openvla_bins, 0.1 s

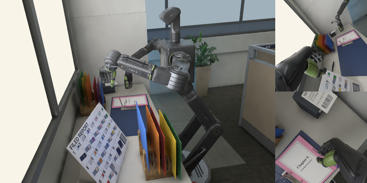R -96 -40 1910, 7 89 -45, -14 45 88, 12, tips 15 34 125, 21 60 125, 4 61 125, -13 61 122, -28 63 109. L -146 -48 1148, -4 81 58, 42 54 -73, 29, tips 15 -25 124, 21 -69 125, 4 -69 125, -12 -70 122, -27 -72 109. Base. Camera 775, -7 -92 -38

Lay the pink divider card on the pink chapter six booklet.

117 123 115 136 111 133 33 128 128 128 128 128 128 128 128 128 128 128 128 128 128 128 128 128 128 128 128 128 77 128 128 128 128 128 128 128 128 128 128 128 128 128 128 128 128 128 128
